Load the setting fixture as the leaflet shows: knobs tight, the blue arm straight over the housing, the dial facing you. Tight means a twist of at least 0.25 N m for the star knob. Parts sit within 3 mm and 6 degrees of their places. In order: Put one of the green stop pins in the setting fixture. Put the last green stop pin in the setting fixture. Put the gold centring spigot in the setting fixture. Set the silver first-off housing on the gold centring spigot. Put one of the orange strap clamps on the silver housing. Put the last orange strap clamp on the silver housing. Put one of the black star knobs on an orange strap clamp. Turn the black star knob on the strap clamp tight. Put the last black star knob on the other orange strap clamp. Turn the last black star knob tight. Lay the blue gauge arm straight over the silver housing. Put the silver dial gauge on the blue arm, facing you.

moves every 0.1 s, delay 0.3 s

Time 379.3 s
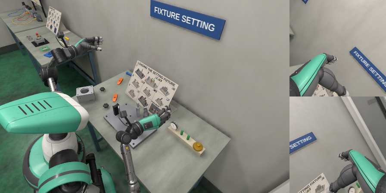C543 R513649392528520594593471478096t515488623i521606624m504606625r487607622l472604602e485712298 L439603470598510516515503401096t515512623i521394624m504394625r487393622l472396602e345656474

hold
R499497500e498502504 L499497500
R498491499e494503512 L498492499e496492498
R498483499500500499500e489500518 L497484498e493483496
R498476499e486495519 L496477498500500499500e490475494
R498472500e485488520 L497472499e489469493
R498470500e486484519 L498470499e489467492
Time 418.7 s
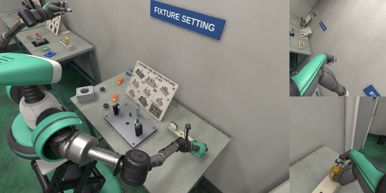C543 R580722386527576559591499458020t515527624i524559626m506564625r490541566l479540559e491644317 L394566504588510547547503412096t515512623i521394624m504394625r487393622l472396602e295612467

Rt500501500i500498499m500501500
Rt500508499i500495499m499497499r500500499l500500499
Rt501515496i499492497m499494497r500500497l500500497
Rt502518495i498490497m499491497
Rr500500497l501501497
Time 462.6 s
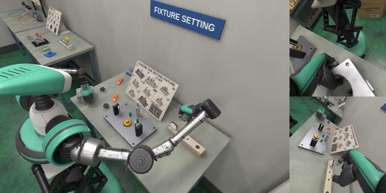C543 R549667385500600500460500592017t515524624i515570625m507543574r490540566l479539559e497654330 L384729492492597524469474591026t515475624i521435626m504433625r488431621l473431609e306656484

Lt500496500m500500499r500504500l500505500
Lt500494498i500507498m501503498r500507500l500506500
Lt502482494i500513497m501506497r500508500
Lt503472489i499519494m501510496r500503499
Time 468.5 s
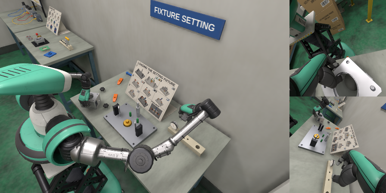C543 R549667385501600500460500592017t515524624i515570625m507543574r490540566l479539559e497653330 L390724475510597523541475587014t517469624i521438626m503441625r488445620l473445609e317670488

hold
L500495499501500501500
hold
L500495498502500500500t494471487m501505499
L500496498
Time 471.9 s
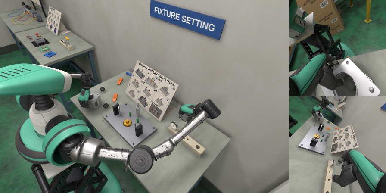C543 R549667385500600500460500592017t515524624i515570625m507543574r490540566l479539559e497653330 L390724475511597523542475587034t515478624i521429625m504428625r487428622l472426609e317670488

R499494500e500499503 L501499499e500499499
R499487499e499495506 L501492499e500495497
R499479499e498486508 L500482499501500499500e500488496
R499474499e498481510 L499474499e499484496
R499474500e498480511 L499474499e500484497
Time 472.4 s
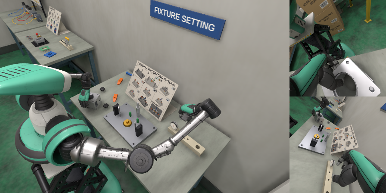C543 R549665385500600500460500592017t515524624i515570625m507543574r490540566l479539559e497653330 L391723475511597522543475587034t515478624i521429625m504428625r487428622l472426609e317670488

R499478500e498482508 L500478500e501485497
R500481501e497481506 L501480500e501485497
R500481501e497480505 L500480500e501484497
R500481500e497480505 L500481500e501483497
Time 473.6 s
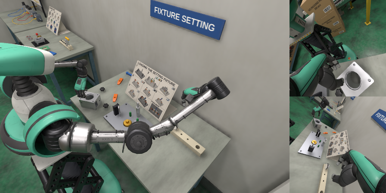C543 R549639385500600500460500592017t515524624i515570625m507543574r490540566l479539559e494630339 L391697475512597523542474587034t515478624i521429625m504428625r487428622l472426609e317650484

hold
hold
hold
R499499500 Li500499500
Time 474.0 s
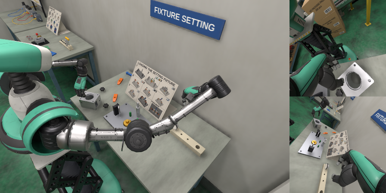C543 R549638385501600500460500592017t515524624i515570625m507543574r490540566l479539559e494627339 L391696475511597522543475587034t515478624i521429625m504428625r487428622l472426609e317648484

Lt500504501i500494502m500498501r500502499
Lt500515502i501484502m500488502r501515492l502508498
Lt500525500i502473500m501476501r502527476l505525488
Lt500528497i502474497m502472499r502527458l506533470
Lt500520497m502478498r503514458l504524458
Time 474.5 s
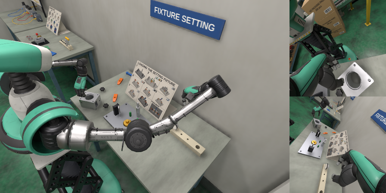C543 R549638385501600500460500592017t515524624i515570625m507543574r490540566l479539559e494627339 L391696475511597522543475587040t515481625i522424627m504427626r487430621l472426609e317648484

Li501493498r501504473l502508466
Lr500500489
Li500499500r500500496l501499494
hold
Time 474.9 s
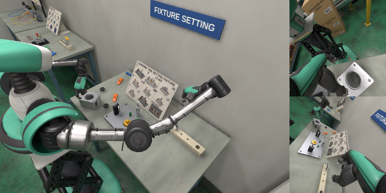C543 R549638385501600500460500592017t515524624i515570625m507543574r490540566l479539559e494627339 L391696475511597522543475587096t515509624i524397625m506398626r490460578l478461578e317648484

Rt500495501i500506501m499500505
Rt500484502i501514502m499503522
Rt500472501i503527501m497531545
Rt501473499i505527498m499554543
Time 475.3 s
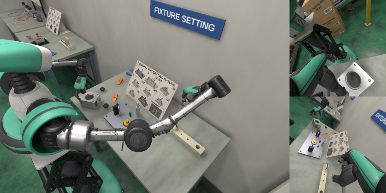C543 R549638385501600500460500592018t515524624i515570625m507543574r490540566l479539559e494627339 L391696475511597522543475587096t515512623i524394624m506394625r490460567l479461560e317648484

Rt500480497i506519497m500551524
Ri506508498m503534505
Rm502515500
Ri502502499
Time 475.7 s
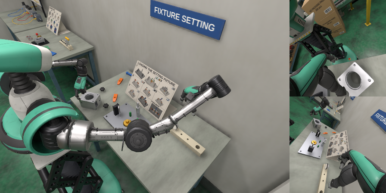C543 R549638385501600500460500592072t515498626i518597627m503571620r490540566l479539559e494627339 L391696475511597522543475587096t515512623i524394624m506394625r490460567l479461560e317648484

R498498501t500503501i500496501m500496500 L499499501t500492501i500503501m500504500
R491495506500499500500t500509502i500491501m500489500 L498496504499497501500t500487501i500509501m500509500
R481495511t500514501i500491500m500489500e499510491 L497494508497493502500t500485501i500511501m500512500
R469502519501497500500t500512500i500493499m500489500e499514480 L496498512495488503500t500487500i500512500m500512500
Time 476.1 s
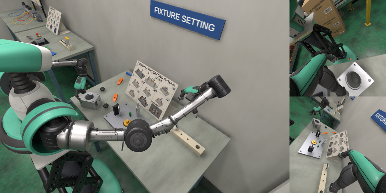C543 R549638385501600500460500592096t515488623i524605625m506605626r490540566l479539559e494627339 L391696475511597522543475587096t515512623i524394624m506394625r490460567l479461560e317648484

R461512523502496501500t500509499i500492499m500489500e496517470 L496503513493485504500t500488500i500511500m500512500
R456520526502496502500t500510500i500490500m500488500e495519473 L497506511492483505500t500494500i500511500m500512500
R456522527502496502500t500506500i500490500m500495500e494520480 L498506510492483504500t500494500i500501500m500502500r500500499
R456523527503495503500t500505500i500496500m500495500 L498506509492483503500t501483499i500505500m500505500r500500497l500500498
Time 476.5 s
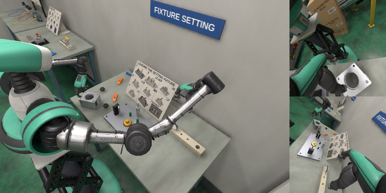C543 R543637389501600500459500591076t515502625i523592626m506593626r490540566l479539559e493630335 L390695478507598519536479591074t515496624i524407626m506406625r490460567l479461560e317647484

R456523527503494503500t500504500i500497500 L497506509492483503500t500501500i500500499m500501500r500500499l500500499
R455522527503494502500t500501500m500498500 L497506509492483503500t500493499i500507499m500508499r500500499l500500499
R455522527503494502500t500507500i500495500m500496499r500500499l500500499 L497506509491484502500t499507500i500501500m500501500r500500501l500500501
R456522527503494502500t500502500i500499500m500498500r500501500l500499500 L497506509491484501500t500505500
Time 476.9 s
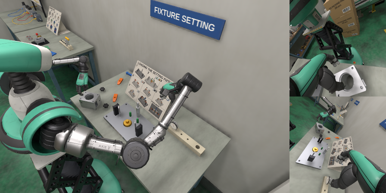C543 R525646400500600502453498588057t515510624i523581626m506582626r490540566l479539559e491638327 L388697481497600509514492599054t515484624i524415626m506415625r490460565l479461559e316647483

R456522527503494502500m500501500r500500501 L497506508491483501500
R456523527502494502500t500498500m500502500r500500501l500500501 L497507508491483500500
R456523527502493503500 L497506508491483500500
R457523527502493503500 L496506509492483499500
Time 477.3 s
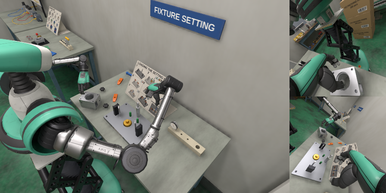C543 R506656413497600506445493583048t515515624i523579626m506578625r490540566l479539559e488647327 L387700485493600494488506599053t515486624i524418625m506419625r490460566l479461559e314647482

R457522527503493502500 L496507508492483499500
R456522527503493502500 L496507508491483498500
R456522526503493502500e494515516 L496507508491483497500
R456523526502493502500e493514517 L496507508491483497500
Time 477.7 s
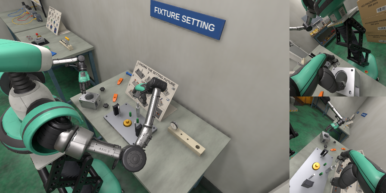C543 R490664422493599508438490578051t515514624i523579626m506580625r490540567l478539560e487653330 L386702487496598481468516593055t515488624i524418625m506418625r490460566l479461559e312647482

R457523526502494502500 L496508508492484497500
R457522527503494503500 L495508508492484496500
R457522527503493503500 L495509509492484496500
R456522527502493502500 L495510509493484496500
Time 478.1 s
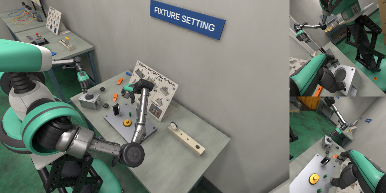C543 R473673433490599510431486571051t515514624i523579626m506580625r490540567l478539560e484659337 L385705490504595469447528580055t515488624i524418625m506418625r490460566l479461559e308645480

R456523526502493502500 L495511508495487496500
R456523526502494502500 L497507505497492497500
R457523526502494502500 L499503502
R457522526502494502500
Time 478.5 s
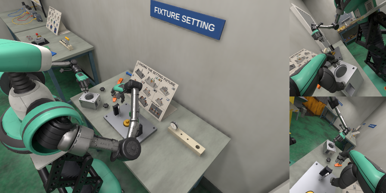C543 R455682444485598512426481564051t515514624i523579626m506580625r490540567l478539560e480665347 L383709493517591461433539563055t515488624i524418625m506418625r490460566l479461559e305644478

R457522526502494502500
R457522526502495502500
R457522527502495502500
R456522527502495502500
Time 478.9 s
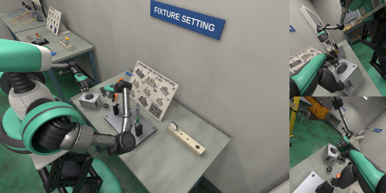C543 R438691455481597512421478557051t515514624i523579626m506580625r490540567l478539560e473670358 L383711495522589460430543557055t515488624i524418625m506418625r490460566l479461559e304645477

R457522526502496502500
R460521524502496501500
R465520522501497501500
R472517518501498501500e482498519
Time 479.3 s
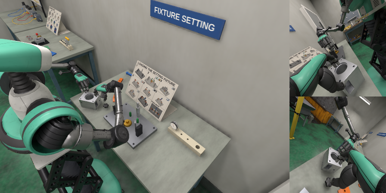C543 R420700466477597513417474550051t515514624i523579626m506580625r490540567l478539560e464674370 L383711494522589460430543557055t515488624i524418625m506418625r490460566l479461559e304645477

R480515512501499501500e490497513
R490508506e497497506
hold
hold
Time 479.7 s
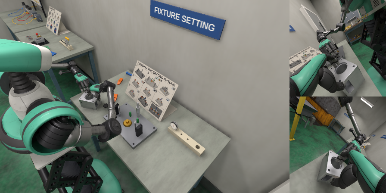C543 R406708475475596512416472546051t515514624i523579626m506580625r490540567l478539560e454674380 L383711494522589460430543557055t515488624i524418625m506418625r490460566l479461559e304645477

hold
hold
hold
R502500501501501500500t500498500i500503500m500502500 L500502500t500502500i500498500m500498500
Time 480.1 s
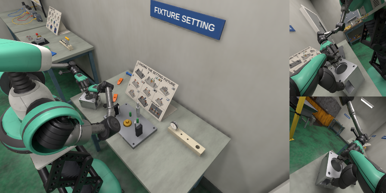C543 R403710477474596513416471545051t515514624i523579626m506580625r490540567l478539560e453673381 L383711494522589460430543557055t515488624i524418625m506418625r490460566l479461559e304645477

R503501501501502500500 L499505499500501501500
R502506501 L499509499t500502500
R500512501500501500500 L500513499
R498516501 L501516500
R497516501e499501501 L501516500
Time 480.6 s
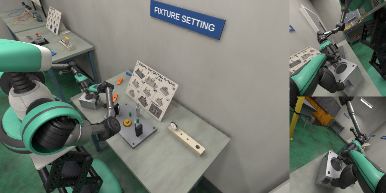C543 R404710477475596514416471546054t515512624i523582626m506581625r490540567l478539560e453674381 L383712494521589460430542557057t515489624i524417625m506417625r490460566l479461559e305645477

R497514501e501499502 L501514499
R498512501e501498502 L501513499
R498510501e500497502 L500510499500500500500
R499508500e502497502 L500508499
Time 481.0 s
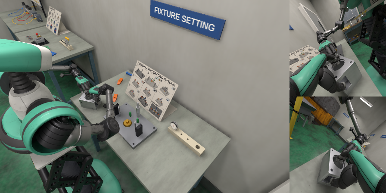C543 R403716478475596514417471547055t515512624i523582626m506582625r490540567l478539560e452674381 L383717494521589460430542558059t515490624i524416625m506416625r490460566l479461559e307650477

R500506501e503497501 L500506500
R501504500t500503500i500498500m500497500e503497501 L501504500t500496500i500503500m500503500
R500502500t500506500i500496500m500495500e502498500 Lt500494500i500505500m500505500
Ri500495500m500495500 L501500499i500505500m500505500
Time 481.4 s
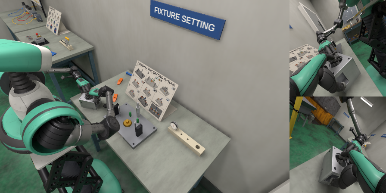C543 R402721478475596515417471547055t515512624i523582626m506582625r490540567l478539560e453673382 L383722494521589460430542557059t515490624i524416625m506416625r490460566l479461559e308653476

Rt500499500i500495500m500495500 L501500498t500496500i500505500m500505500
Rt500499500i500494500m500495500 L502500498t500496500i500505500m500505500
R499499501i500494500m500495500 L502499498i500505500m500505500
Ri500494500m500495500 L502499498t500501500i500501500m500505500
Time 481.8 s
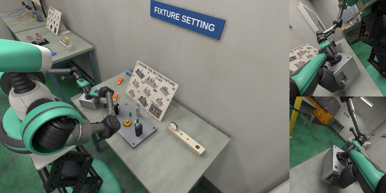C543 R402722478475596515417471547048t515515625i523579626m506577625r490540567l478539560e453673382 L383723494521589460430542557049t515485624i524421625m506421625r490460566l479461559e309654476

Ri500494500m500495500 L502500498i500499500m500505500
Ri500499500m500495500 L502500498m500505500
Rm500495500 L502500498t500492499i500504499m500502499
Rm500495500 Lt501478496i499511498m500506497r500500498l500500498
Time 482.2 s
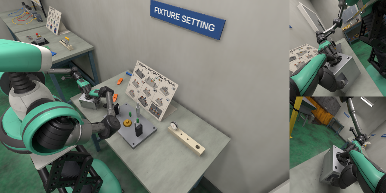C543 R402722479475596514417471547044t514513625i524572626m506571625r490540567l478539560e453673382 L384723493521589460430542557044t515485624i524425626m506427625r490460566l479461559e308654476

Rm500495500 Lt502466492i499516497m499511496r500500497l501500497
Rt501507499i500495499m500498499r500500499 Lt502464491m499512496r500500497
R500500499t501518497i499490497m500495497r500500497l501500498 L502499499t501465490i499515496m499514495r500500497l501499497
Rt502528494i499486496m500490495l501500497 Lr500500497
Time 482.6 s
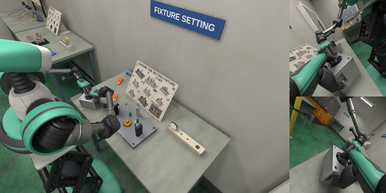C543 R402722479475596514417471547041t514513625i524572626m506565626r490540567l478539560e453673382 L384723493520589460430542557041t516485624i523428625m506430625r490460565l479461558e308654476

Rt503532493i498484496m499487495r500500497 Lr500500497l500500498
Rt503532492m499487494r500500497l501500497 Lt500466490r500500497l500500498
Rt504534491i498483495m499486494r500500497
R500498500t504534491r500500497l500500498 L502498499t499466490r500499498l500499498
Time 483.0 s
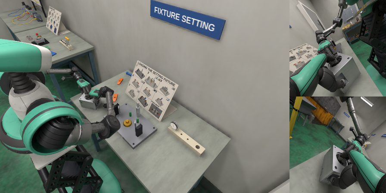C543 R402722479475596514417471547037t514515624i523570625m506564625r490540564l479539558e453673382 L384723493520589460429541557038t517483624i524428625m506430625r490460561l479460555e308654476

R500497500r500500497l500500498 L502497499
R500495500l500500498 L502495499
R500492500r500501497l500501498 L502492499r499499499l500499499
R499489500 L501489499
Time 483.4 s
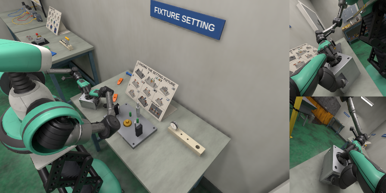C543 R402722478475596514416471547036t514516624i523569625m506564625r490540561l479539555e453673382 L384723493520590460429541558038t517483624i523428625m506430625r491460558l479460553e308653476

R499485500 L501485499
R499485499t502534491r499501499l500501499 L500485499t499466490i499514497m500513495r500499499
R500483499 L500483499
R500487499 L500486499
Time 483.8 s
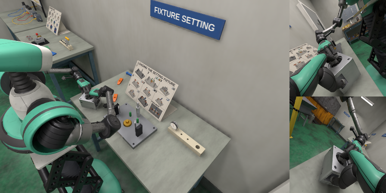C543 R402721479475596514416472547036t516515624i522569625m506563625r491541557l479540553e454672382 L384722493520590460429541558037t517483624i523429625m506431625r490459557l478459552e308653476

Rt501534491r500502499l500501499
R500496499
R500496499
hold
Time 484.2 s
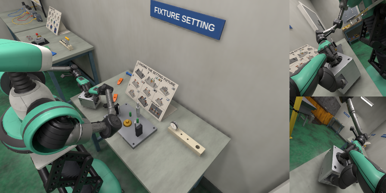C543 R402716479475596514416472547036t516515624i522569625m506563625r490541557l478541552e455671382 L384717493520590460429541557037t516483624i523430625m506431625r490458556l478458551e306650477

R500495498 L500495498
R501490497501500501500 L501490497t498466490r500499499
R502484495501501501500 L503483496499501499500
R504477492501502501500t500534491i500485496 L505476494499503499500
R506473488501504501500 L508473491499505499500
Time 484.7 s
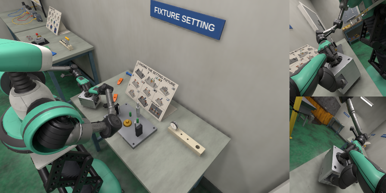C543 R402716479475596514417472547036t516515624i522569625m506563625r490543556l478542551e455671382 L384717493520590460429541557037t516483624i523430625m506431625r490458556l478458551e306649477

R510471482500507501500 L513470487500508499500e504494505
R512471476500510502500 L518470483500510499500e508500506
R514475472501511502500 L522474481499512499500e514509506
R515481471501512502500 L524479479499513499500e519517505
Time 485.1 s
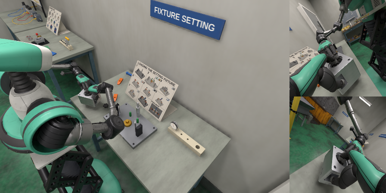C543 R404709476476596515418471550036t515515624i523569626m506563625r490543556l478542551e460671379 L386710491518589459431541559037t515483624i523429625m506431625r490457556l478458551e305646477

R516486473500512501500 L524484480499513499500e523518505
R515489474500511501500 L523487481499512498500e523517505
R513493477500509501500 L521491483499511498500e522515504
R512495480501507502500 L518492485499509499500
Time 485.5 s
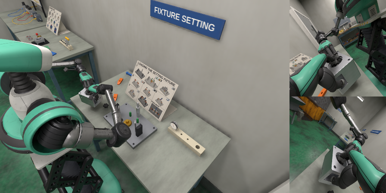C543 R409700466478596519427471562035t515516624i523569626m506563625r490543556l478542551e469671367 L394701484512590457440541569037t515482624i523429626m506431625r490457556l478458551e310649479

R510495484501505501500 L515493487499507499500
R508497487500504501500 L511495489498505499500
R504497492 L506495494
hold
